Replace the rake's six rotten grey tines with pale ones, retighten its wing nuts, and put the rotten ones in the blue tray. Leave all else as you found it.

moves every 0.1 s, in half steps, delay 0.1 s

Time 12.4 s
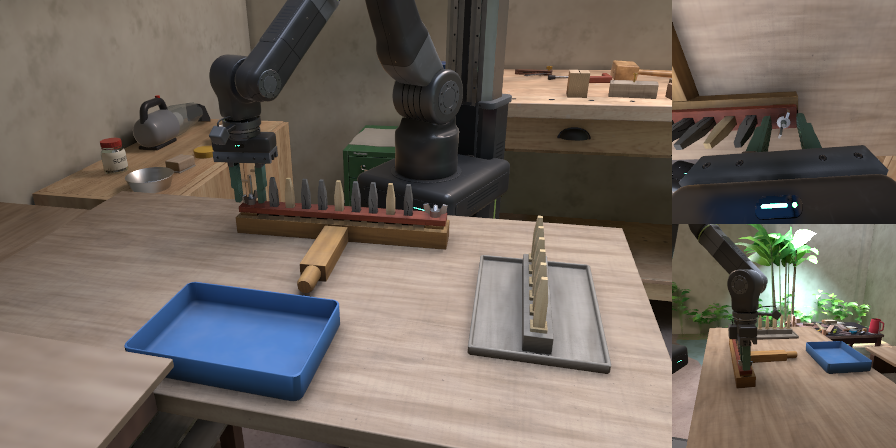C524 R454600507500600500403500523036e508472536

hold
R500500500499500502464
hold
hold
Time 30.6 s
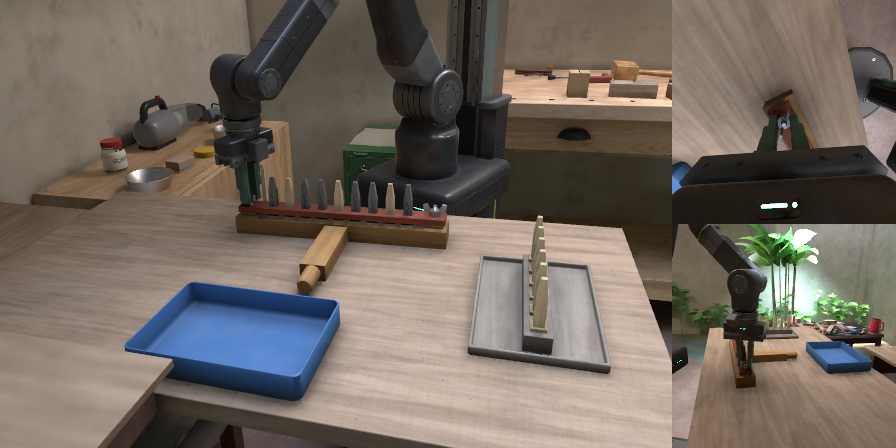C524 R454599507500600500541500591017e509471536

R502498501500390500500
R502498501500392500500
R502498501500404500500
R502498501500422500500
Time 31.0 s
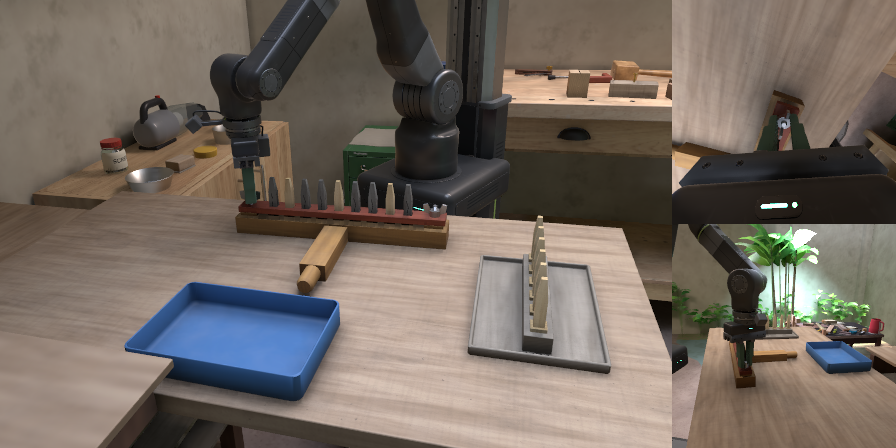C524 R454599507500600500466500594017e509471536

R502498501500454500500
hold
hold
R502498501500500500500
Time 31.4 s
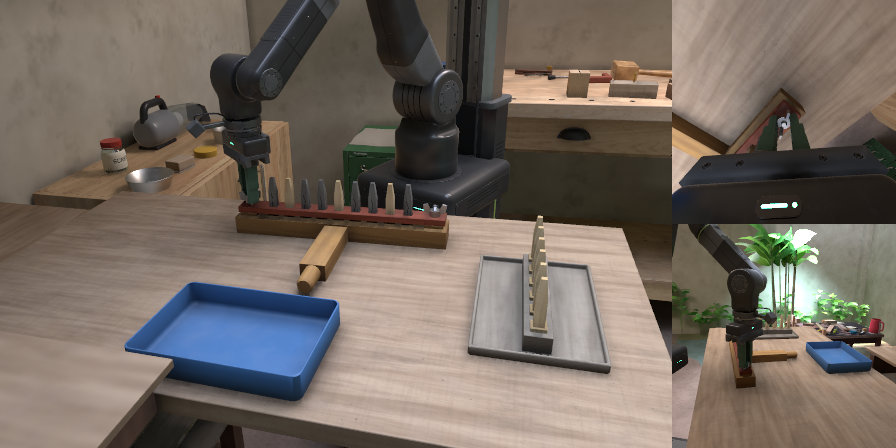C524 R454599507500600500447500585017e509471536

R502498501500500500519
hold
hold
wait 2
R501500502
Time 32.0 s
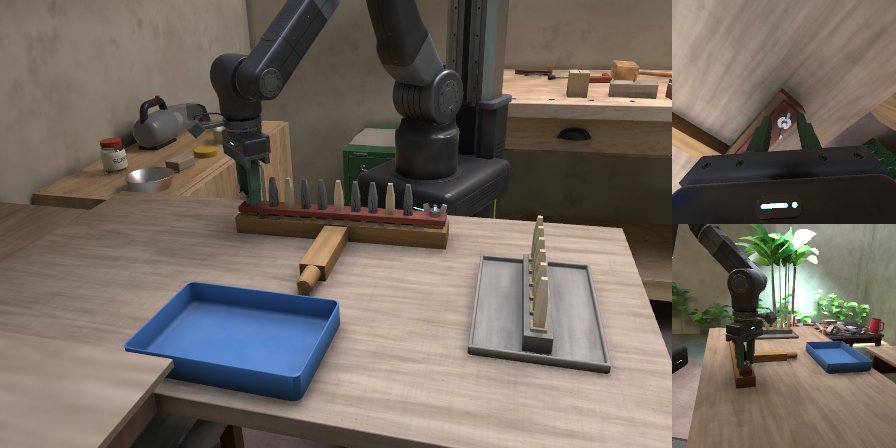C524 R454599507500600500447500585036e509471536

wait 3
R502480501500516500500
R502462501500538500500
R502462501499568502500
R502476501500594500500
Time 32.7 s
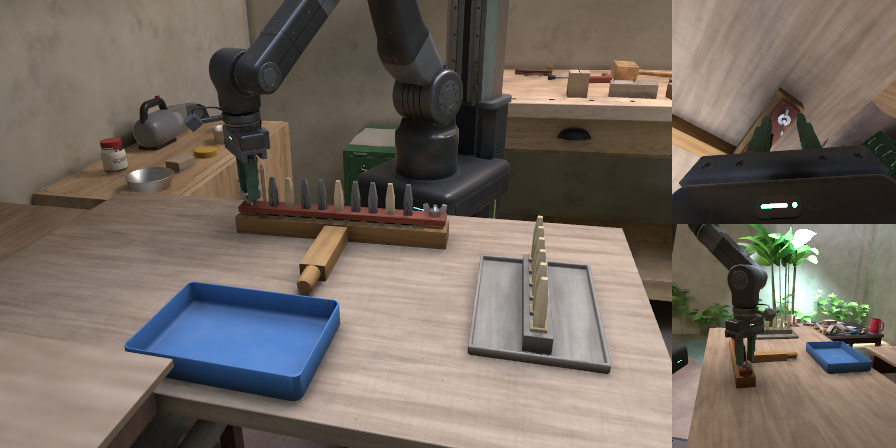C524 R454594507500600500465500594036e512469539

R500490500500606500500
R499496502500608500500
R501500502500608500500
R502498501500608500500
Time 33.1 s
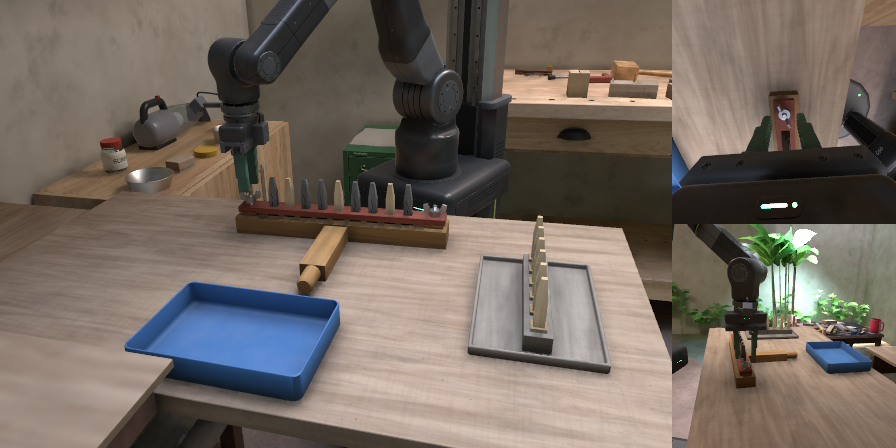C524 R454592507500600500541500591036e512469539

R502500501500608500500
R502498501500608500500
R501500502500606500500
R501498502499606502500
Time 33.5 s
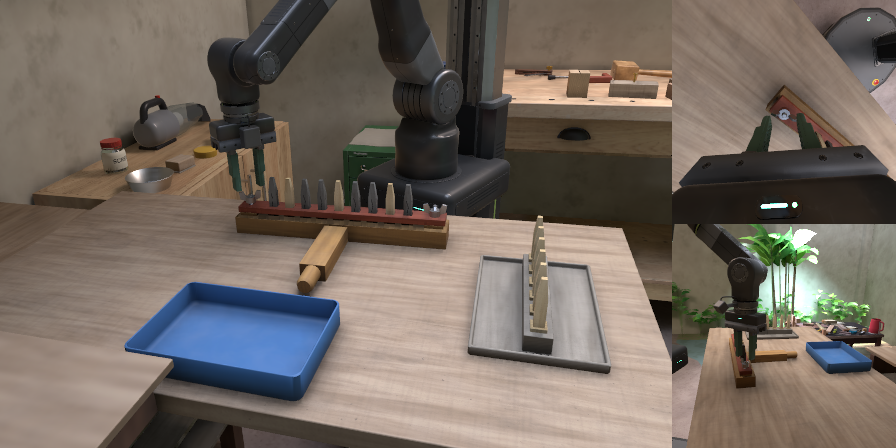C524 R454592507500600500594500533036e512469539

R502498501499608502500
R502498501500608500500
R502500501500608500500
R501500502498608499500
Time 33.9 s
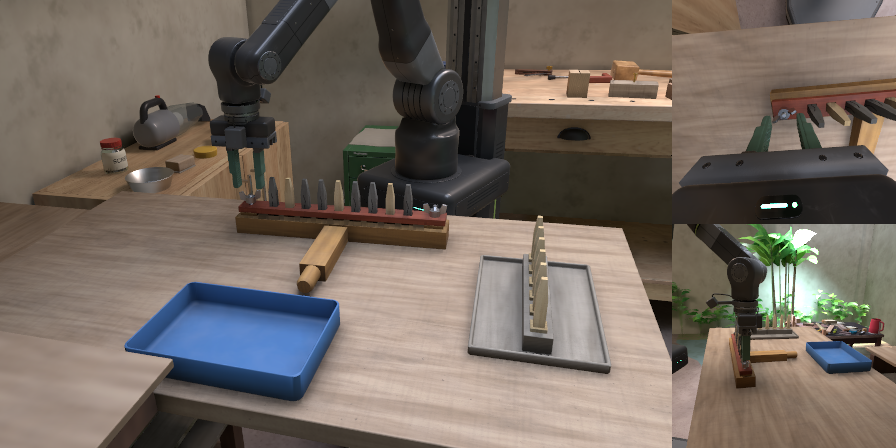C524 R454592507500600500590500456036e512469539

R501498502498608499500
R501500502500608500500
R502506501500608500500
R502516501500602500500
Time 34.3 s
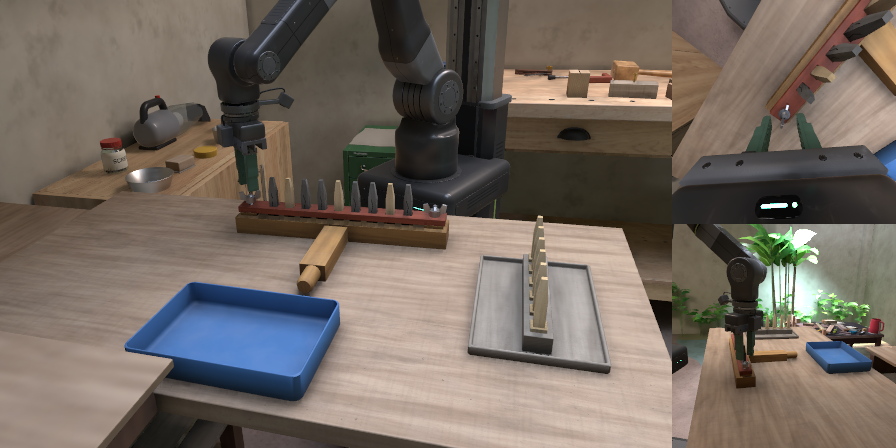C524 R454592507500600500530500405036e512469539

R502528501500580500500
R502534501500552500500
R502524501500526500500
hold
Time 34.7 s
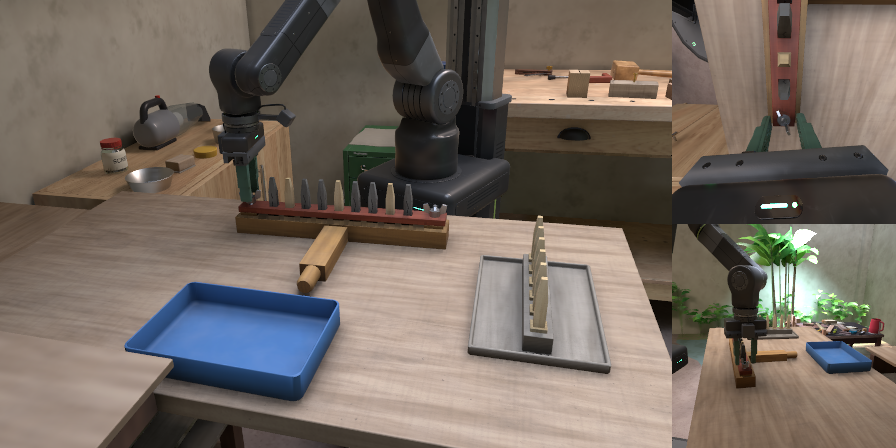C524 R454599507500600501478501402036e509471536

hold
hold
R502498501499500502464
hold
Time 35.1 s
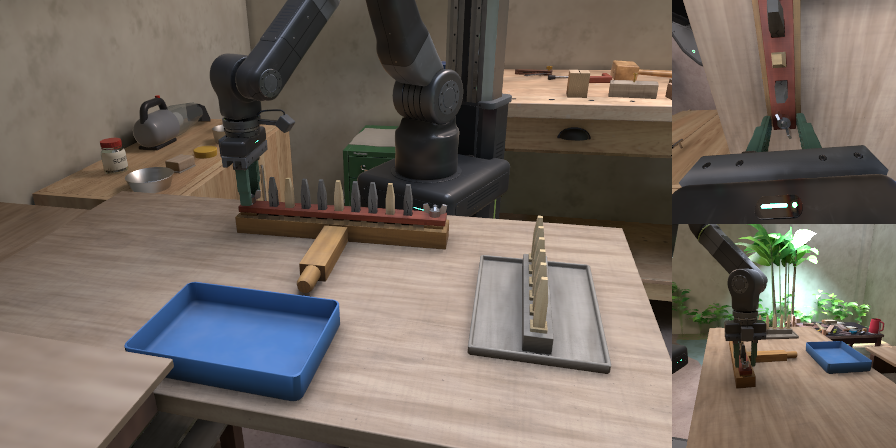C524 R454599507500600500477500403036e509471536

hold
hold
hold
hold
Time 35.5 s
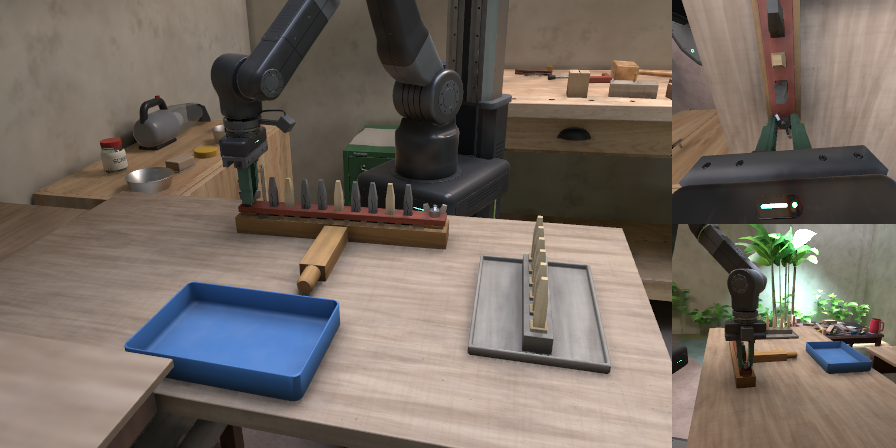C524 R454599507499600500477500403017e509471536

hold
hold
R501498502500468500500
R501498502500432500500
R501498502500408500500
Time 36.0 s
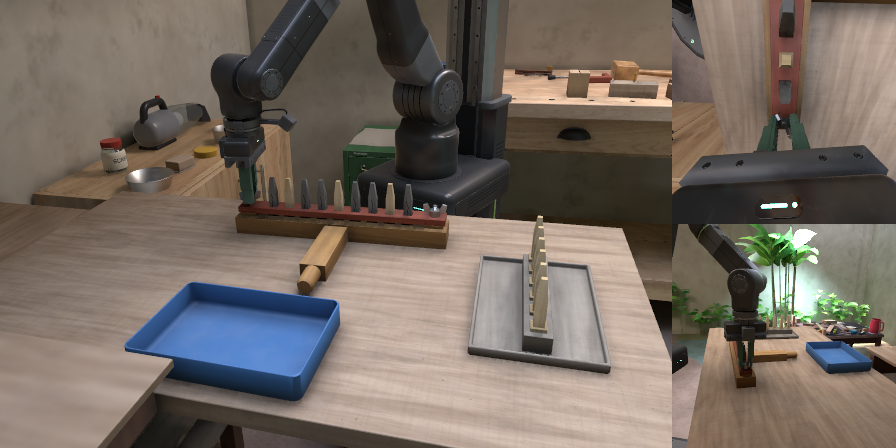C524 R454599507499600500501500400017e509471536

R501498502500396500500
R501498502500390500500
R501498502500388500500
R501498502500388500500
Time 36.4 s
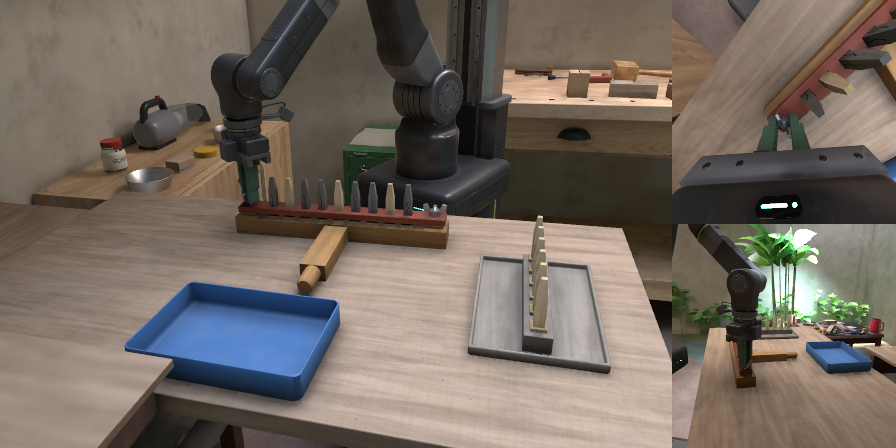C524 R454599507500600500573500431017e509471537

R499498502502388501500
R499498502502388501500
R499498502500388500500
R499498502500388500500
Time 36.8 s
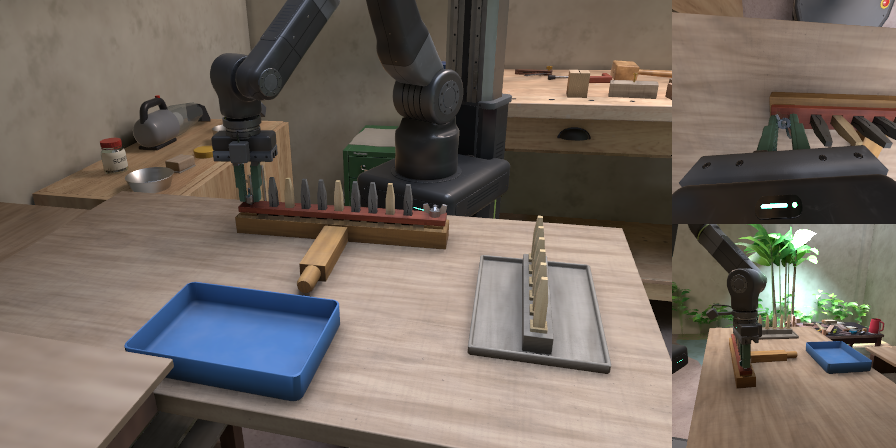C524 R454599507500600500600500508017e509471537

R499498502502388501500
R499498502502388501500
R499498502500388500500
R499498502500388500500
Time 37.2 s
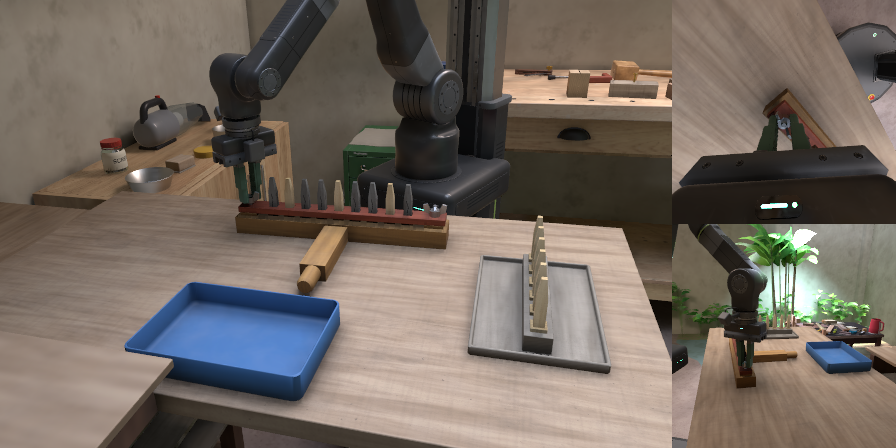C524 R454599507500600500561500579017e509471536

R499498502499388502500
R499498502499386502500
R499498502500390500500
R500498500500402500500
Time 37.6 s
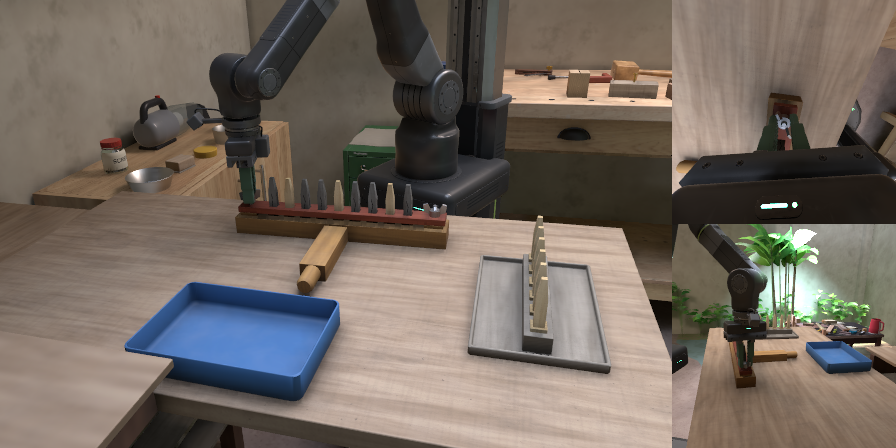C524 R454599507500600500483500599017e509471536

R500498500499420502500
R499498502499452502500
hold
hold
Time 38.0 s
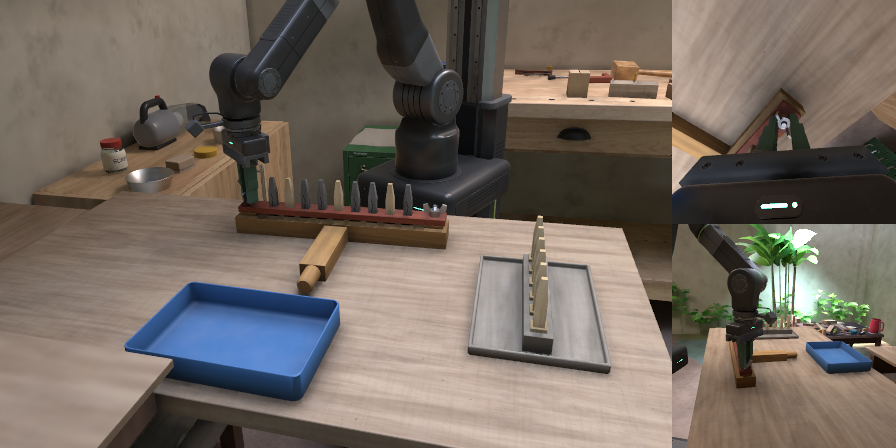C524 R454599507500600500447500585017e509471536

hold
R499498502500500500519
hold
hold
hold
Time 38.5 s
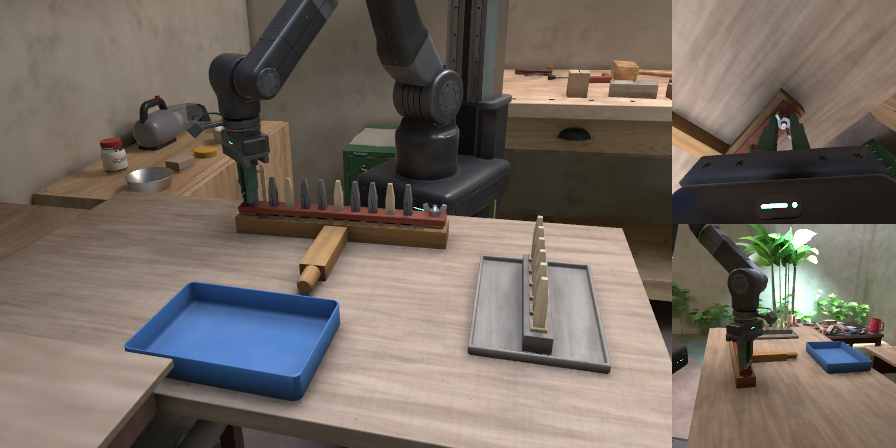C524 R454599507500600500447500585027e509471536

hold
hold
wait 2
R502480501499518502500
R502464501499540502500
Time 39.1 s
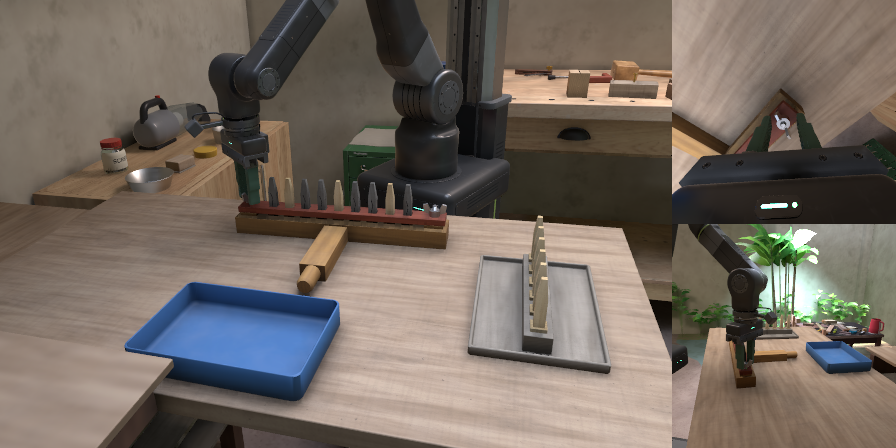C524 R454597507500600500451500587036e509471537

R504464501500568500500
R504476501501594498500
R504488501500606500500
R502496501500608500500
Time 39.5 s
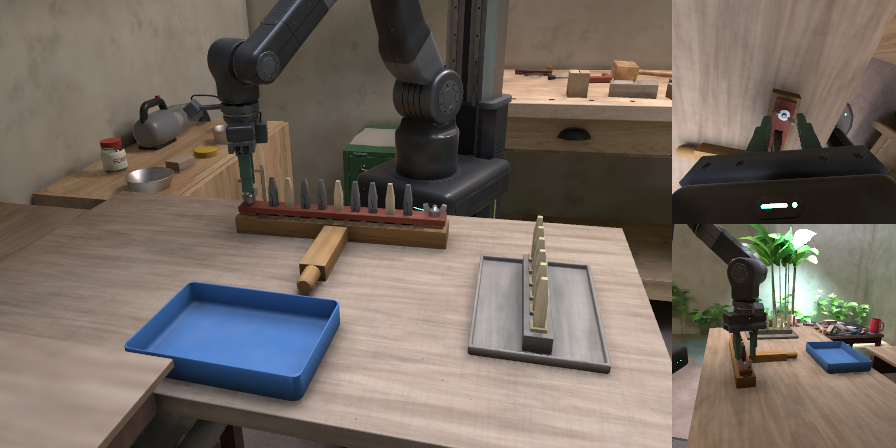C524 R454592507500600500513500599036e512469540

R502500501500608500500
R502500501500608500500
R502498501500608500500
R501498502500608500500
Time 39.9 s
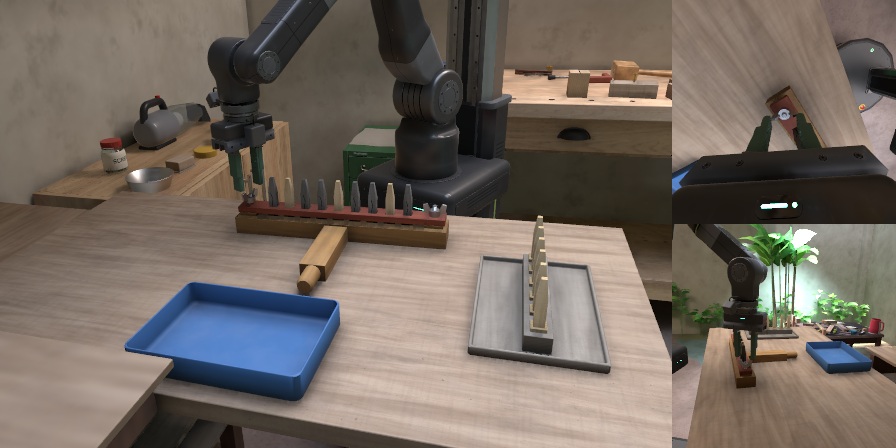C524 R454592507500600500580500560036e512469540

R501500502500608500500
R502500501500608500500
R502498501500608500500
R502500501500608500500
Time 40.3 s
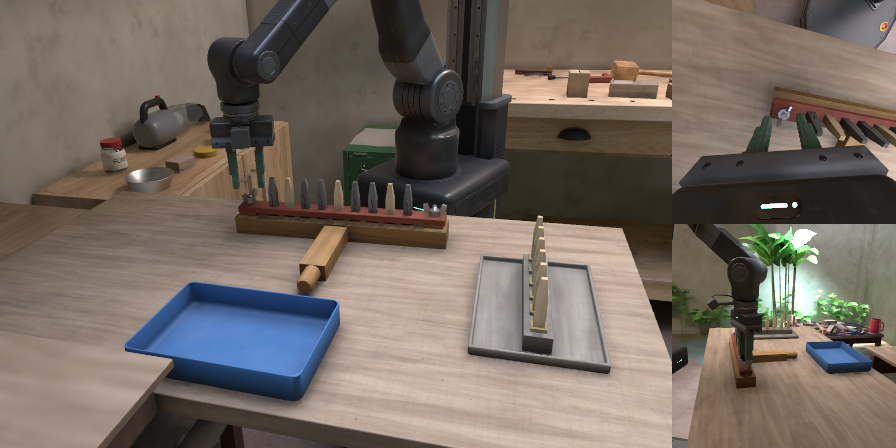C524 R454592507500600500599500483036e512469539

R501506502500608500500
R501516502500604500500
R502528501499580502500
R502534501500554500500
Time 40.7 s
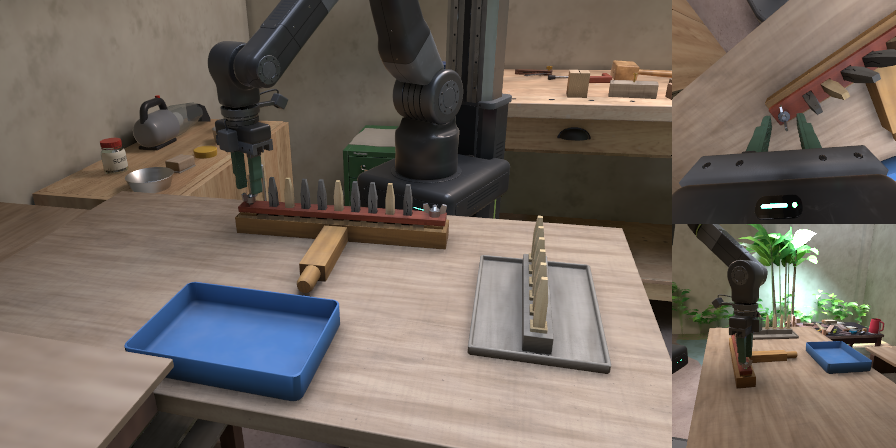C524 R454596507500600500563500422036e511470538

R502524501500528500500
hold
hold
hold
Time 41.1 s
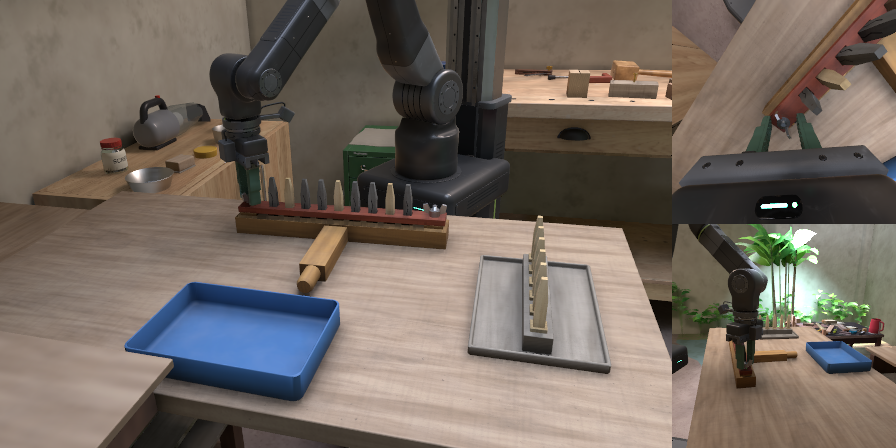C524 R454599507500600500552500415036e509471536

R500498500500498500464
hold
R501498502
hold
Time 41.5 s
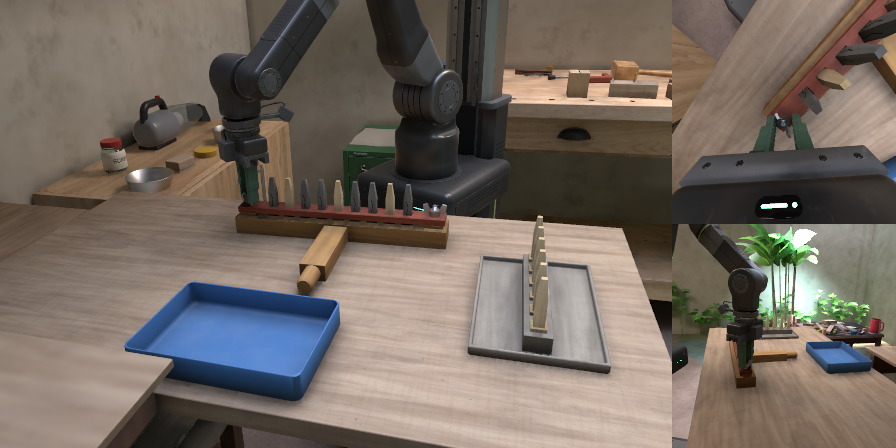C524 R454599507500600501553500415017e509471536

hold
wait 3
R502498501500468500500
R502498501500432500500
R502498501500408500500
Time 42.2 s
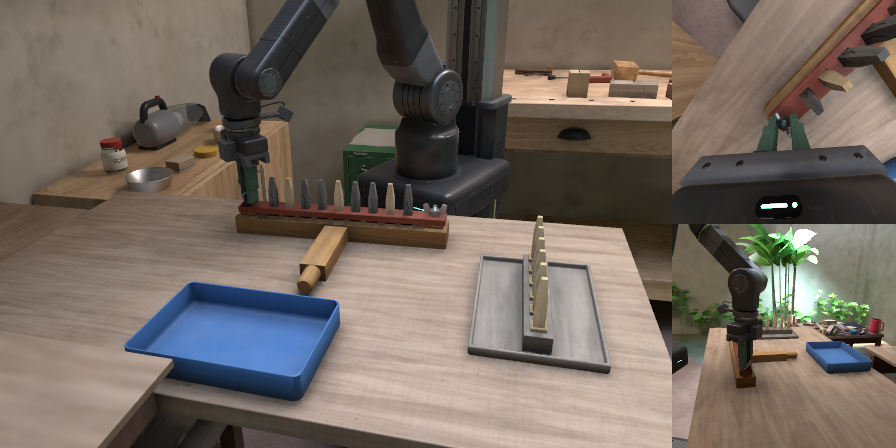C524 R454599507500600501566500425017e509471536

R502498501500394500500
R504498501500386500500
R504498501500386500500
R504498501500386500500
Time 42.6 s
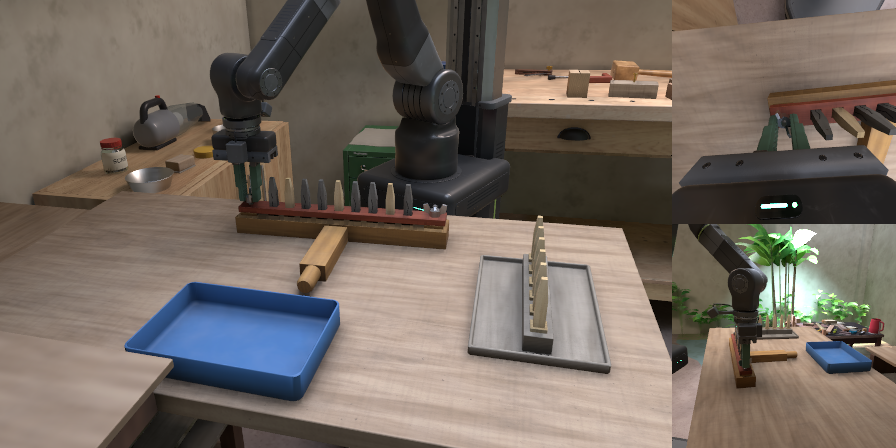C524 R454599507500600500600500494017e509471536

R504498501500386500500
R504498501500386500500
R503498503500386500500
R503498503500386500500
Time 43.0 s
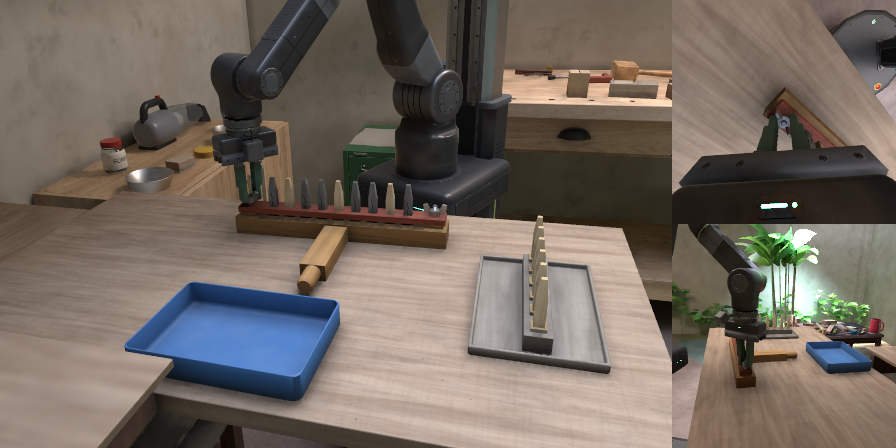C524 R454599507500600500570500571017e509471537

R503498503500388500500
R501498502500400500500
R501498502500418500500
R502494501500452500500
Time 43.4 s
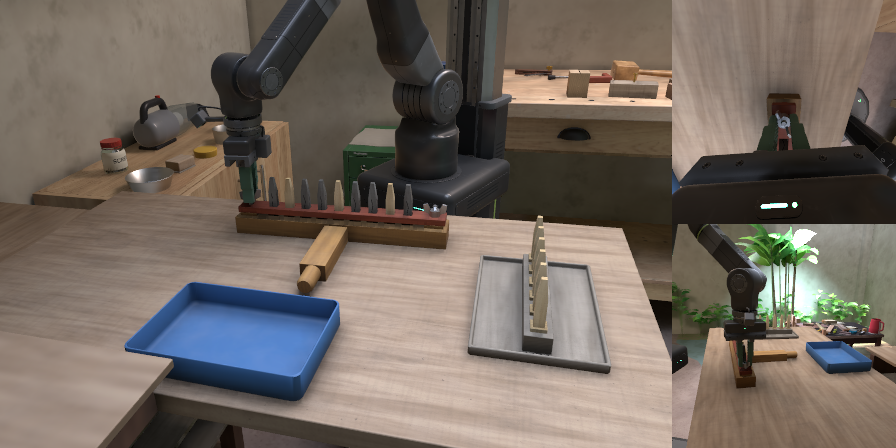C524 R454599507500600500500500600017e509471537

R502490501
hold
hold
R502498501
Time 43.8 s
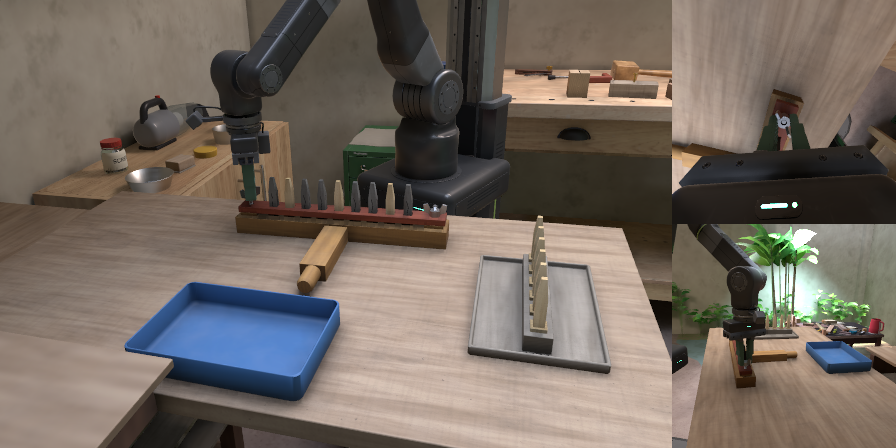C524 R455597507500600500486500599017e510471537

hold
R499494502
R493472504
R479452507
R444460516
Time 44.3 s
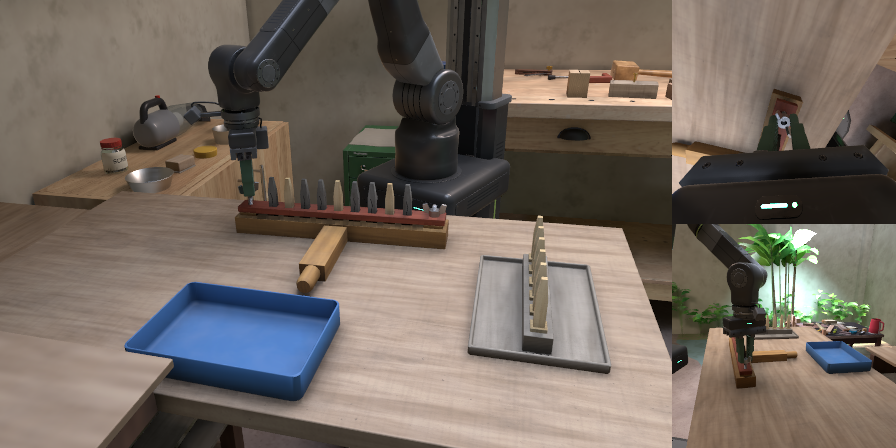C524 R452592508500600500487500599017e511469540

R415490525
R420540522
R446578515
R478590506
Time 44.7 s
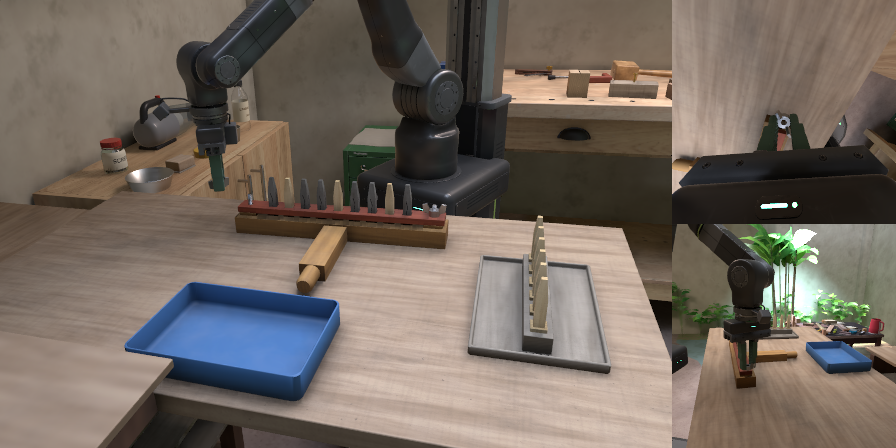C524 R437599512501600500487500599017e499476537

R495580503
R504558501
R504536501
R502516501
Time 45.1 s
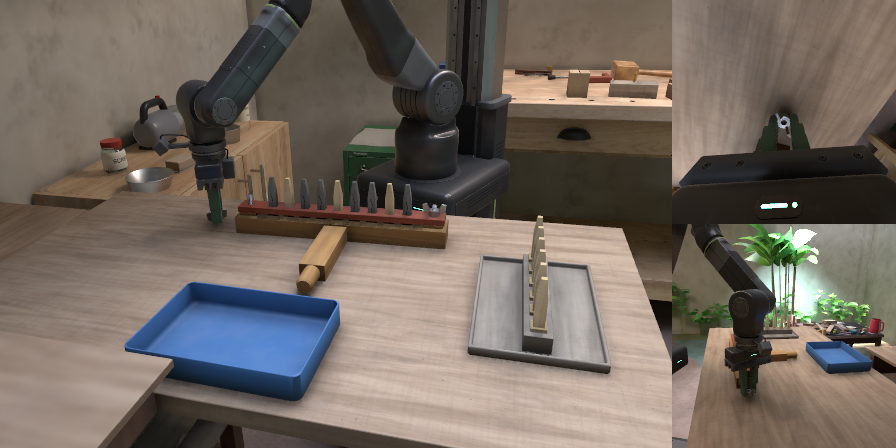C524 R436613512500600500487500599017e492482532

hold
R502500501
hold
R502500501500500500519
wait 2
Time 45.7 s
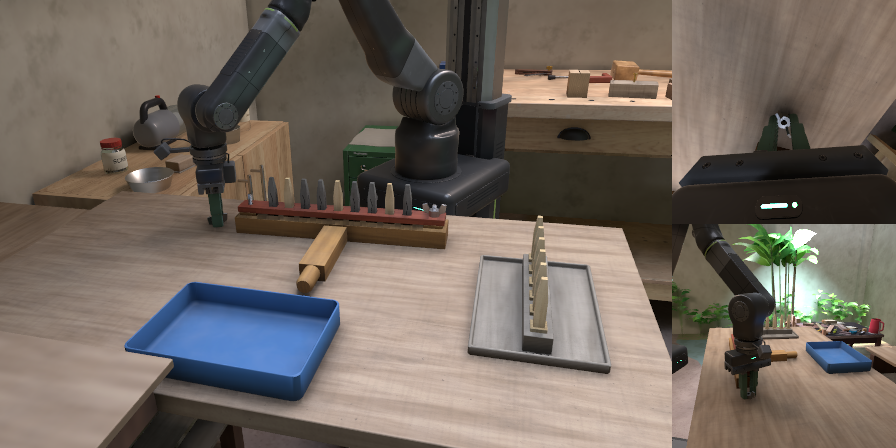C524 R436613512500600500487500599023e491482532

hold
hold
hold
R502462501
R504424501500502500500
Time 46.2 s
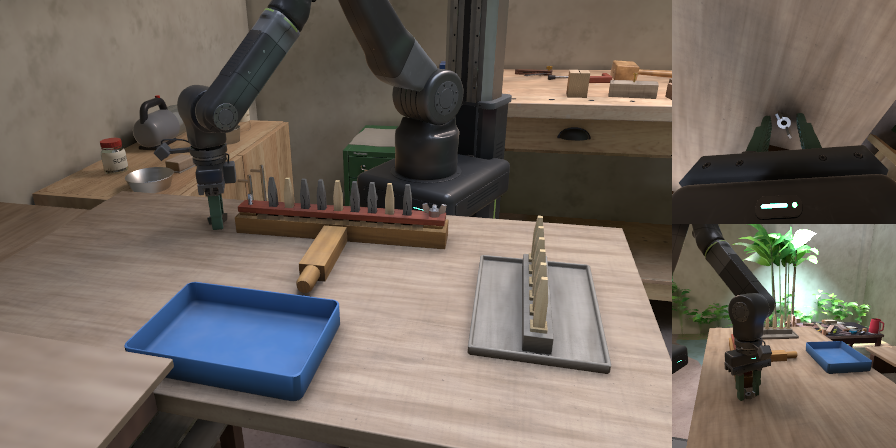C524 R436613512500600500487500599036e493481533

R513396499500510500500
R524388494500524500500
R551396487500552500500
R576418481500580500500
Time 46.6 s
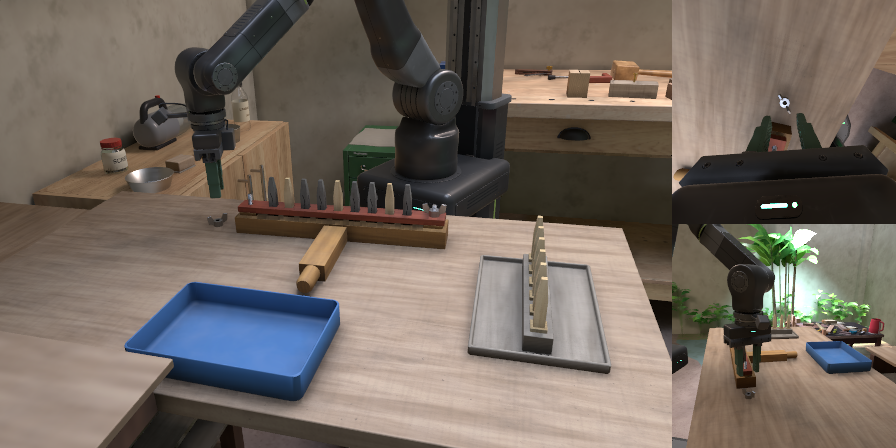C524 R439590511500600499500501600036e507470541

R593452477501598498500
R598480475501606498500
R600496475501608498500
R602498476500608500500
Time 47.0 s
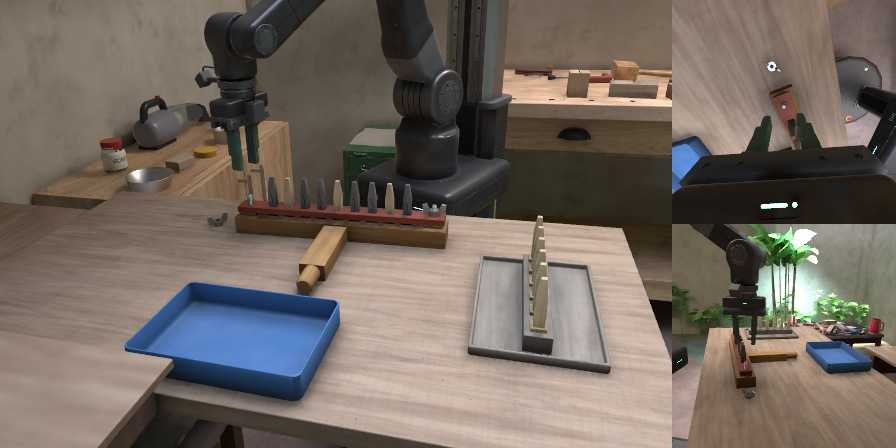C524 R459582506500600500567500574036e522464545

R602500476500610500500
R600500475498610499500
R600500475498610499500
R600498475499608498500
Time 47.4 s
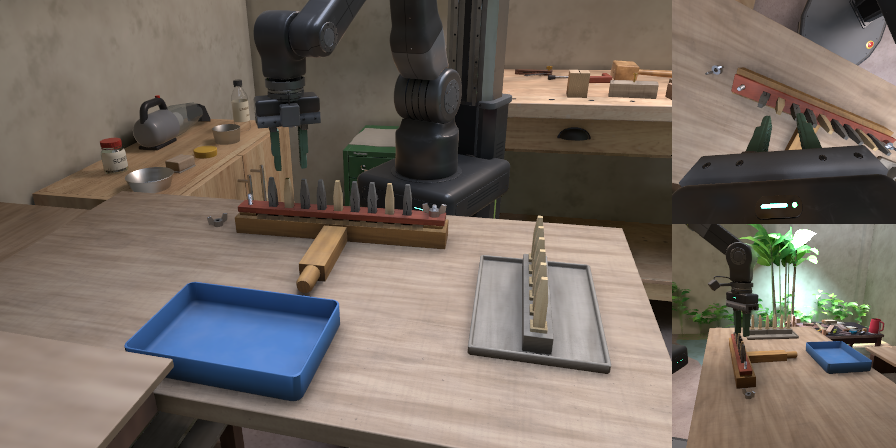C524 R481582500499600500600501502036e533461548

R598500475499606498500
R596500474499606498500
R596500476499606498500
R596500476498604499500
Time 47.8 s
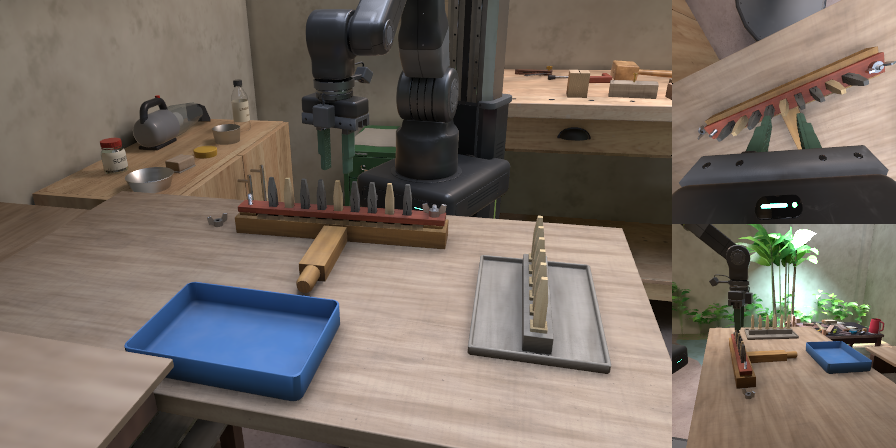C524 R502581495499600500572501430036e541460551

R596500476500604500500
R594500476499604498500
R594500476499604498500
R594502476499604498500
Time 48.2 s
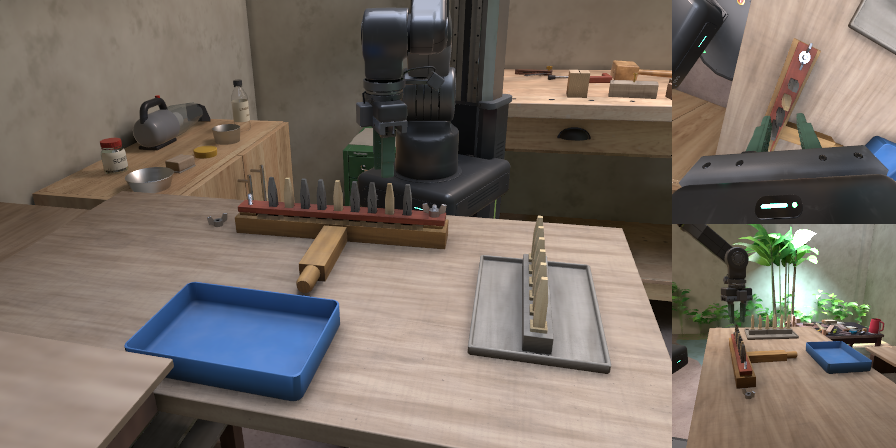C524 R522582490499600500502500400036e546459553

R585506477499592498500
R567510481499574498500
R543510487498548499500
hold
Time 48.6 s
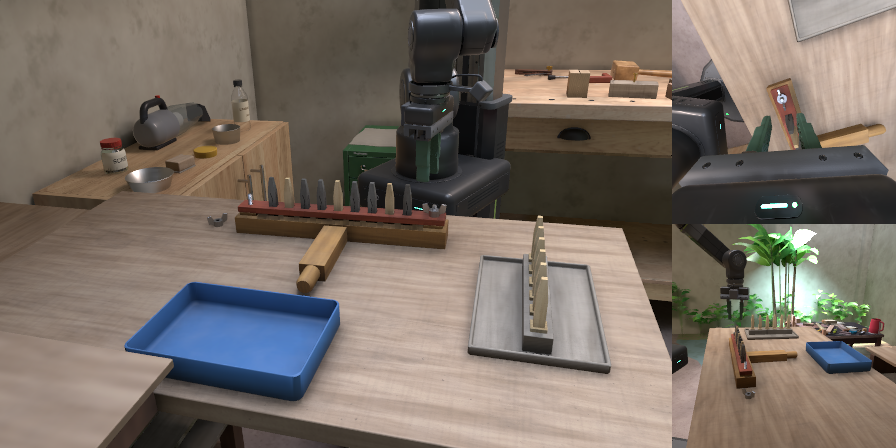C524 R539583485499600500444500417036e550460550

R502502501501504498500
hold
hold
R500516500
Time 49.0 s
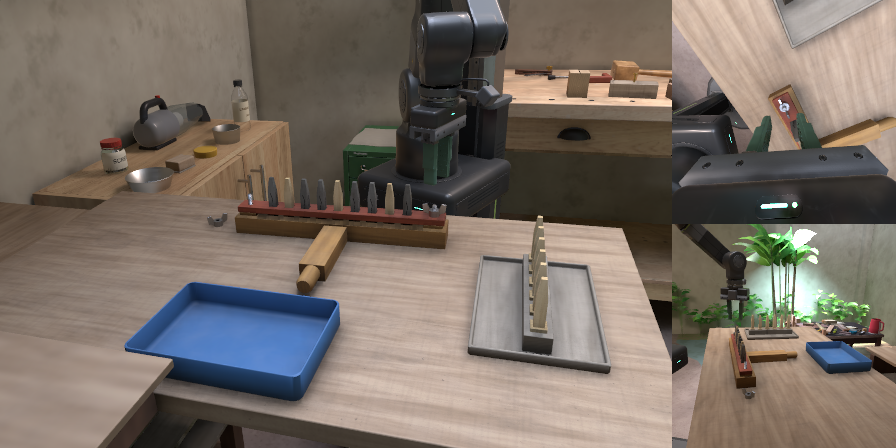C524 R540584485500600500440500420036e550460550

R498542501
R498560501
R499560502
R499550502
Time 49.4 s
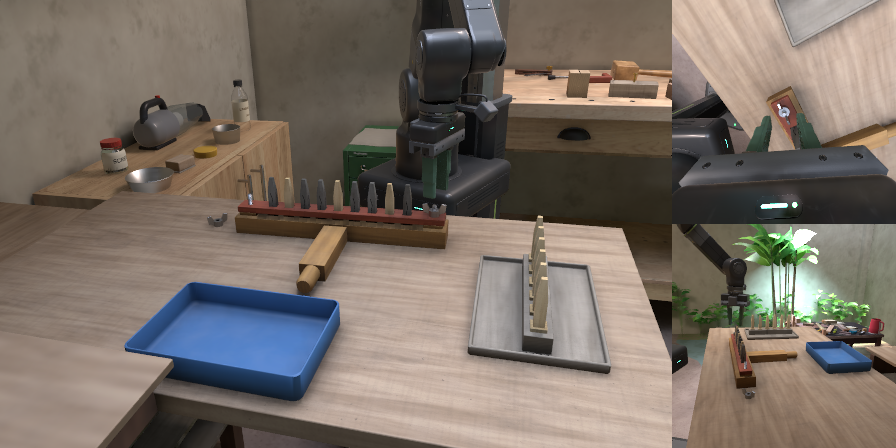C524 R539593485500600501440500420036e551462540

R499536502
R499520502
hold
R499500502
